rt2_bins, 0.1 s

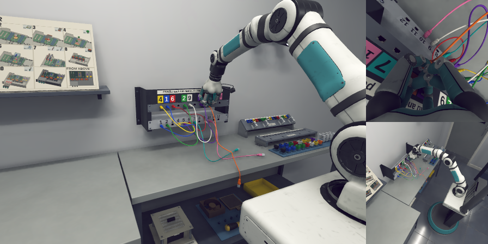R 796 -98 1119, 38 -5 -92, 15 99 1, 7, tips 0 -2 139, -14 5 115, 7 11 139, -7 18 142, 20 7 90. Base. Camera -76 448 1308, 88 -40 -27, -41 -91 2

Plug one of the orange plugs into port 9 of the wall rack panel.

0 128 128 129 128 126 128 255 128 128 128 128 128 128 128 128 128 128 128 128 128 128 128 128 128 128
